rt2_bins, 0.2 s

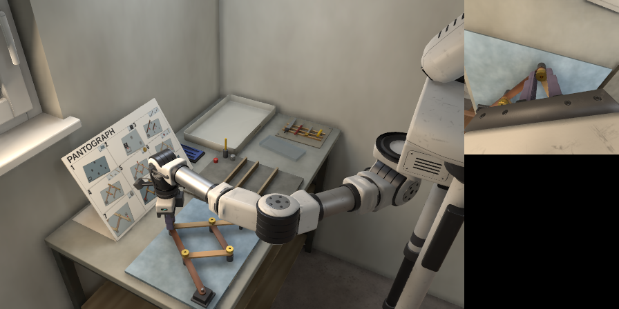R 794 238 64, 0 0 -100, 46 -89 0, 20. Camera 227 890 928, 39 -71 -59, -87 -48 1

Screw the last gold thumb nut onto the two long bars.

0 128 128 128 128 128 70 173
